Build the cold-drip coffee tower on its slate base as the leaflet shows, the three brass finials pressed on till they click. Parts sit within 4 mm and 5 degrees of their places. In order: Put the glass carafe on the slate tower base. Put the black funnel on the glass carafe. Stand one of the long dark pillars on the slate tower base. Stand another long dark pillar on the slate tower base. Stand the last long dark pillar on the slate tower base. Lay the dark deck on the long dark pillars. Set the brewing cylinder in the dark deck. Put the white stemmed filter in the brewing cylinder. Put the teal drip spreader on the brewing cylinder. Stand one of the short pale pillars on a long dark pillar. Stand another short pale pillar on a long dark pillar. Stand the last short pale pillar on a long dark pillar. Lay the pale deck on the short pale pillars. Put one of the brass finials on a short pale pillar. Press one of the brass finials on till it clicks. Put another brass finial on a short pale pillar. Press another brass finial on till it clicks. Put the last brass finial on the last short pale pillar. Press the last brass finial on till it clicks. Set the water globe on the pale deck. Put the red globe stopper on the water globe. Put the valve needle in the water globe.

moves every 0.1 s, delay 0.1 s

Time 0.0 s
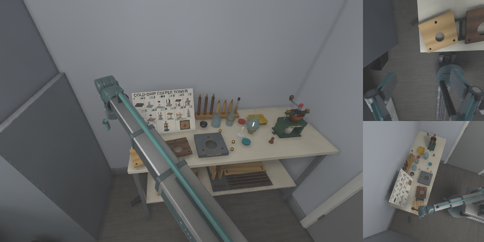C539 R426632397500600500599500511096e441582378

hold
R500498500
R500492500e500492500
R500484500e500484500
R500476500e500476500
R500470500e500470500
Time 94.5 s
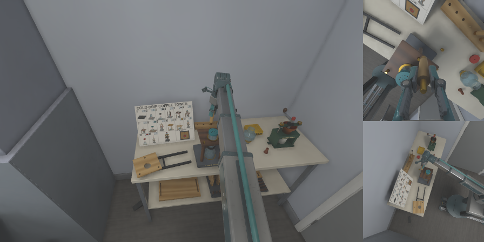C539 R548647451493599507569500572021e550596422

R499509496
hold
R500502500
hold
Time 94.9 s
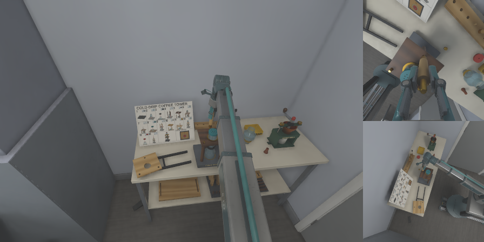C539 R547649448493599507569500572021e549597419

hold
R500501500
R501502500
R501504500
R501505499
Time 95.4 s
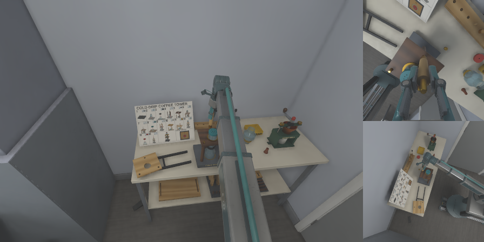C539 R547650448493599507569500572021e549598420

R500506499
R500506500
R500506500
R500506500
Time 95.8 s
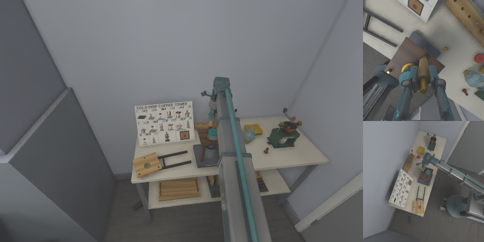C539 R547652448493599507569500572021e550600419

R500506500
R500506500
R500506500
R500506500
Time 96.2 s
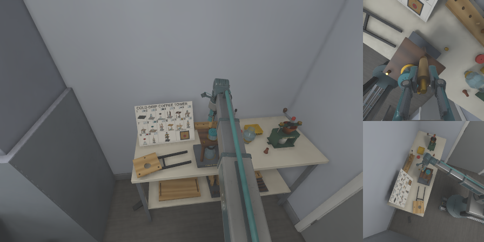C539 R547654448493599507569500572021e550602419

R500506500
R500506500
R500505500
hold
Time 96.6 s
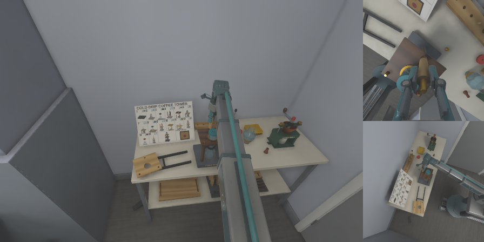C539 R547656448493599507569500572021e550604419

R500500500
hold
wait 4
R500500500500500500515
hold
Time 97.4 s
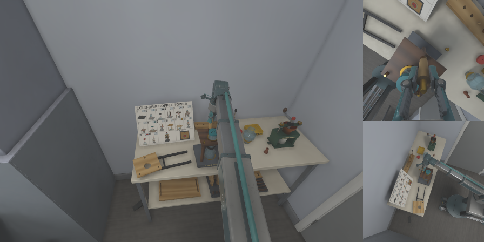C539 R547657448493599507569500572021e549604419

hold
hold
R500498500
R500490500
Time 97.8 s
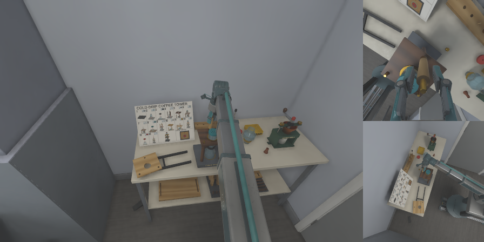C539 R547657448493599507569500572036e549604419

R500479500
R500468500
R500462500
R502459502499500499500
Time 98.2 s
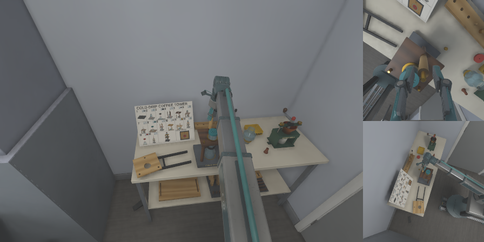C539 R547651448493599507569500572036e549599419

R506460506
R514467516498500498500
R523478527497500497500
R528496537497500497500
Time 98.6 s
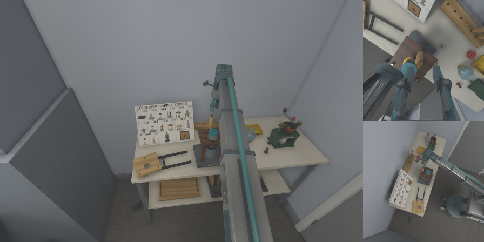C539 R549636450494600506569500572036e551586423

R529513543498500498503
R527527546499500499500
R526535547499500499500
R524539547
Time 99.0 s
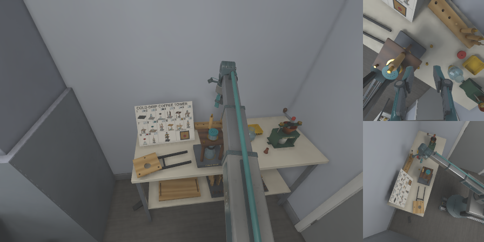C539 R560640466497600503569500572039e558587438

R523540547499500499500
R524540547
R524539547500500499500
R524539548500500499500
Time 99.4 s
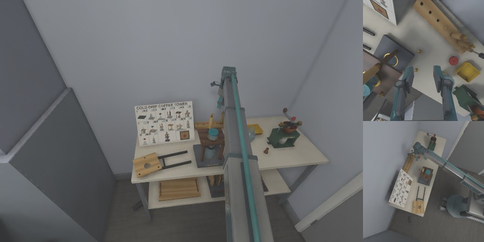C539 R567653481498600501569501572039e566599456

R524539547
R524539548500500499500
R524539546499500499500
R523537545
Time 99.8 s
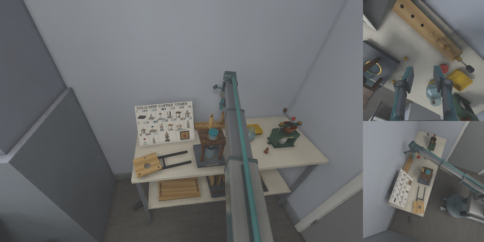C539 R577668501499600501569500572039e573612473

R521535540500500499500
R515529529500500499500
R508523517
R503513507
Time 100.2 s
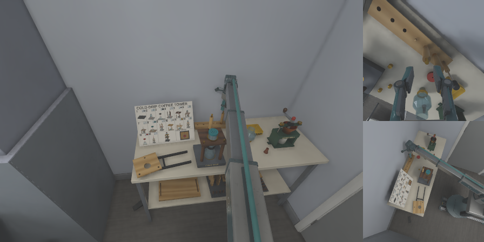C539 R584681514500600500569501572039e580623488

R501506503
hold
hold
hold
R499507500
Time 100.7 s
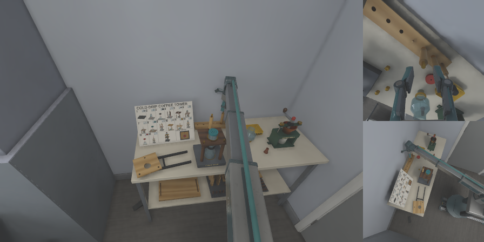C539 R585683515500600500569500572039e580626490

R499516500
R499525500
R500530500
R500530500
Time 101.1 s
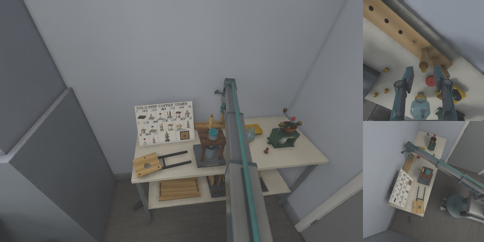C539 R584688515500600500569500572039e580631490

R500528500
R500523500
R500516499
R500509500
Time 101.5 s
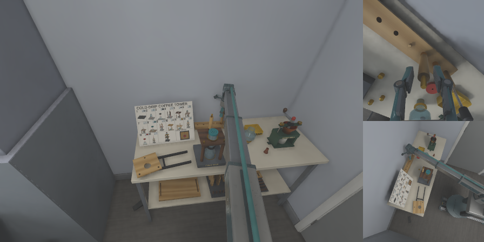C539 R584698515500600500569500572039e580640490

hold
hold
R500500500500500499472
hold
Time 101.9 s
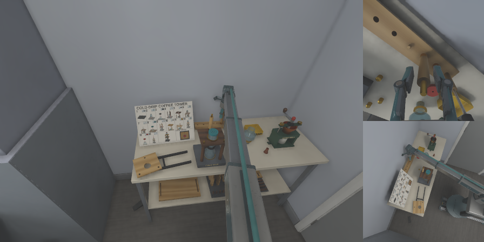C539 R584700515500600500569500572039e580642490

hold
hold
hold
hold
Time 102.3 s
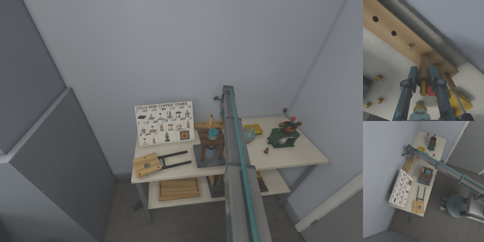C539 R584700515501600500569500572021e580642490

R500499500
R500492500
R500483500
R500474499
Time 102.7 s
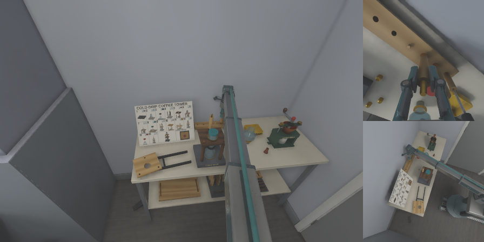C539 R584700515501600500569500572021e580641490

R500469497
R500461491
R501457482
R501458468
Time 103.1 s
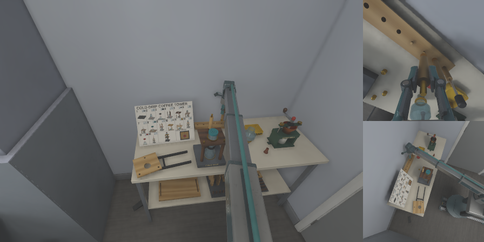C539 R584689514501600500569500572021e580632489

R501464455
R501471446
R501476442
R502479440
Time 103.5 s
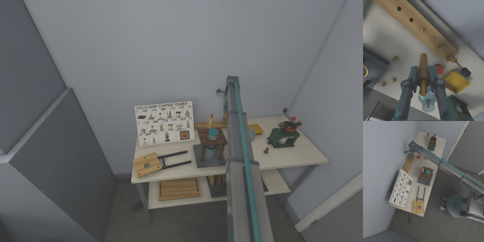C539 R585675500501600500569499572021e580620475

R502479440
R502479440
R500479441
R497479441
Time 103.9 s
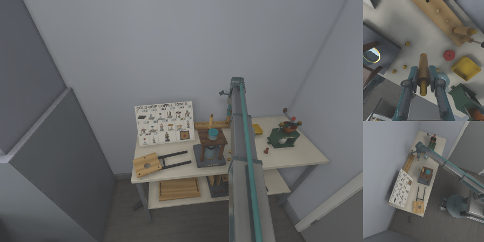C539 R585668478501600500569499572021e580613454

R494478442
R489479442
R484479443
R478478445
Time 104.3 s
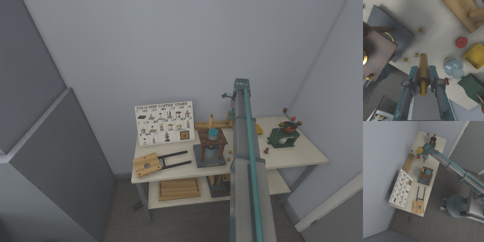C539 R584661460501600500569499572021e578606433

R474478447
R471479449
R470480451
R473483457
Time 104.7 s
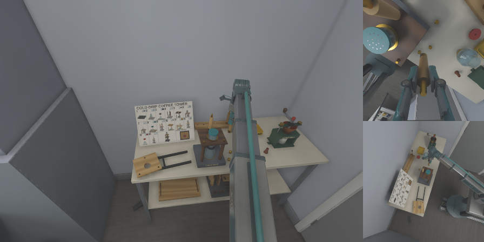C539 R575652438501600500569499572021e570600413

R477487465
R484497477
R491504487
R496506494
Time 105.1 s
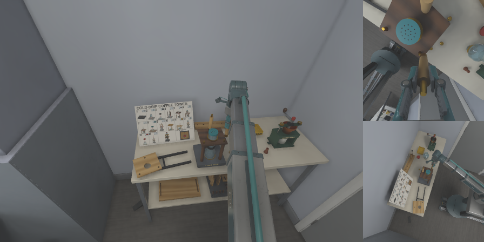C539 R566648424501600500569499572021e562596400

R499504498500500501500
hold
R500500500
hold
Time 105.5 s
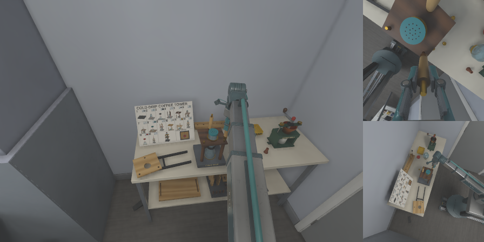C539 R565649423500600500569500572021e561598399

hold
R500501500
R500504500
R500506500
R499506500
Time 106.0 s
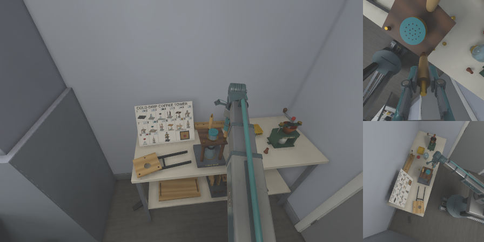C539 R565650423500600500569500572021e561598399

R499506500
R500506500
R500506500
R500506500
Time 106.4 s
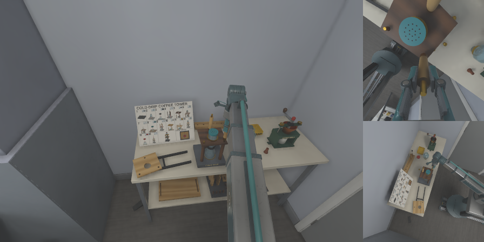C539 R565653423500600500569500572021e561600399

R500506500
R500506500
R500506500
R500506500
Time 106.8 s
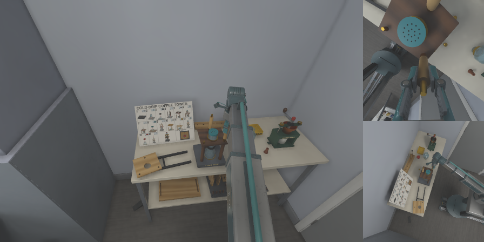C539 R565655423500600500569500572021e561602399

R500506500
R500505500
hold
hold
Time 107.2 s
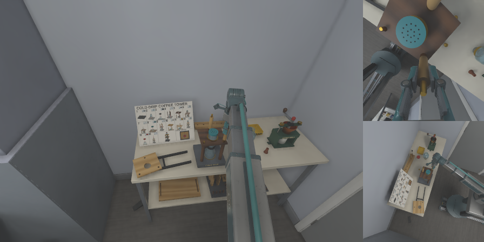C539 R565657423500600500569500572021e561604399

R500502500500500500515
hold
hold
hold
hold
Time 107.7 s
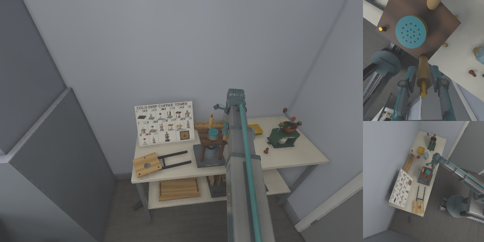C539 R565657423500600500569500572035e561604399

hold
R500498500
R500489500
R500479500
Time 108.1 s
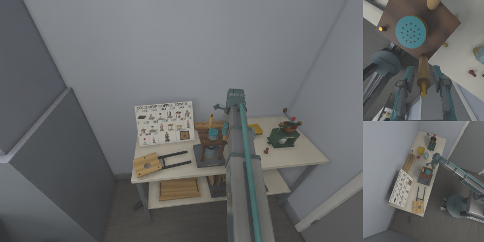C539 R565657423500600500569500572036e561604398

R500468500
R500462500
R501460502500499500500
R502463505500498501500
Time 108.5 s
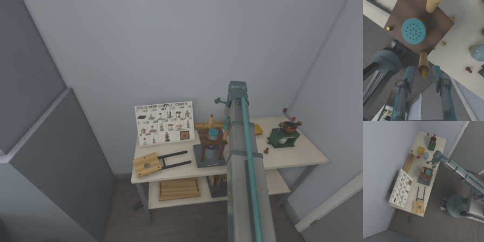C539 R565645423500600500569500572036e561596399

R504474514
R508488523501498501500
R512503535501497501500
R516515545501497501503
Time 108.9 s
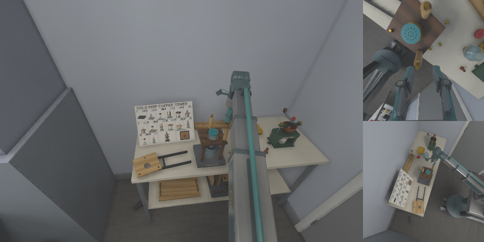C539 R567637429499600501567500574036e563587403

R518522552502496502500
R518525555502496502500
R518526555502496502500
R519526554502496502500
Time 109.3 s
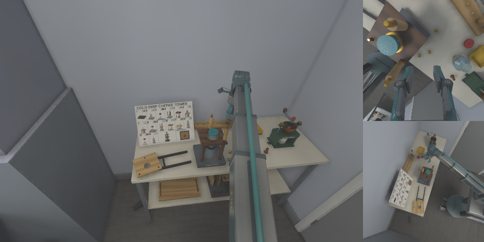C539 R573645447496600502563500577039e569592419

R519527554
R519527554502497501500
R518527554501497501500
R518527554
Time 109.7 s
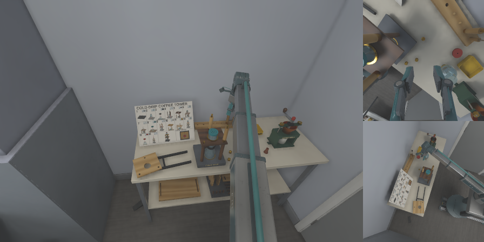C539 R580654466495600504560500580039e577600438

R519527554501498501500
R519528554
R519528554501498501500
R519529554501498501500
